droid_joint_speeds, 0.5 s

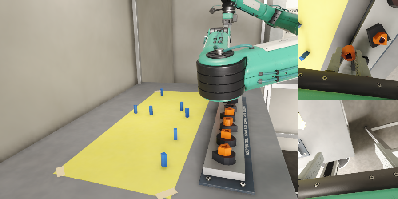R joints 115 65 -88 112 -70 108 -129, 480 -345 267, 0 0 -100, 0 -100 0, 110. L joints 79 41 -76 125 87 -100 13, 451 134 78, 1 -1 -100, -94 -34 0, 28. Torso joints 568. Base. Camera 309 1012 326, 43 -86 -29, -90 -43 -5

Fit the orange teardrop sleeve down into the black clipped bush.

[0.00, 0.00, 0.00, 0.00, 0.00, 0.00, 0.00, 0.00, -0.04, 0.21, 0.03, 0.31, 0.04, 0.01, -0.35, 0.99, 0.000, 0.000, 0.000, 0.000]
